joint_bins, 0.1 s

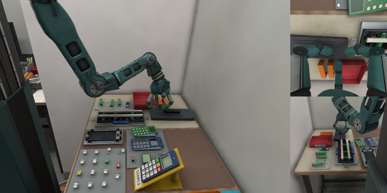R joints -25 15 96 -32 -87 -127, 484 131 56, 1 3 -100, -84 54 1, 35, tips 0 -26 137, 22 13 137, -22 13 136. Torso joints 742. Base. Camera 280 -575 496, 17 87 -46, 99 -16 5

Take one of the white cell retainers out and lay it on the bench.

124 117 143 128 122 129 61 128 128 128 128 128 128 128 128 128 128 128 128 128
